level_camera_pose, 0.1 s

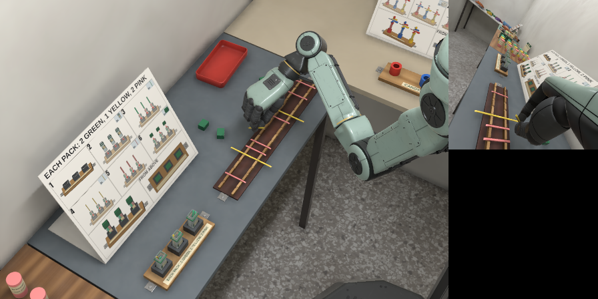R 101 1355 1167, -21 97 -11, -80 -23 -55, 0, tips 19 46 148, 22 66 149, 8 52 82, -13 50 73. Base. Camera 1449, 0 78 62, 100 -1 0
R525839542479597489420477445000t500500500i500500500m500500500r500500500 B500500500

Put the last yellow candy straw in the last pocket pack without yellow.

R518837533486597479415477452000t501501499i500499500m500500501
